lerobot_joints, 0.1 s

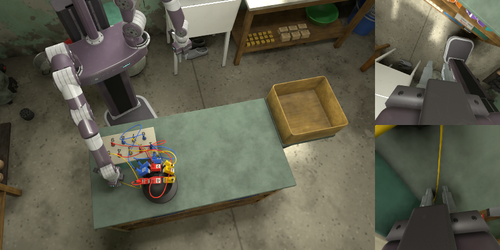R joints 7 82 26 24 -1 48 -60, 580 -255 30, 0 -1 -100, 81 -59 1, 26. L joints 50 -2 44 122 1 17 -52, 212 370 251, 0 -1 -100, -1 -100 1, 26. Torso joints 845. Base. Camera 1028 -110 1446, -34 22 -91, 53 85 1
{"right_j1.pos": 7.1, "right_j2.pos": 81.7, "right_j3.pos": 26.4, "right_j4.pos": 23.7, "right_j5.pos": -0.7, "right_j6.pos": 47.9, "right_j7.pos": -60.4, "right_grip.pos": 28, "left_j1.pos": 50.4, "left_j2.pos": -2.4, "left_j3.pos": 43.6, "left_j4.pos": 121.9, "left_j5.pos": 0.7, "left_j6.pos": 17.2, "left_j7.pos": -51.7, "left_grip.pos": 28, "t1.pos": 845.0, "forward.pos": 0.0, "left.pos": 0.0, "turn_left.pos": 0.0}

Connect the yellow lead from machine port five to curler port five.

{"right_j1.pos": 7.2, "right_j2.pos": 83.6, "right_j3.pos": 24.0, "right_j4.pos": 24.8, "right_j5.pos": -0.2, "right_j6.pos": 47.4, "right_j7.pos": -60.7, "right_grip.pos": 28, "left_j1.pos": 50.4, "left_j2.pos": -1.6, "left_j3.pos": 42.8, "left_j4.pos": 122.3, "left_j5.pos": 0.7, "left_j6.pos": 16.8, "left_j7.pos": -51.7, "left_grip.pos": 28, "t1.pos": 845.7, "forward.pos": 0.0, "left.pos": 0.0, "turn_left.pos": 0.0}
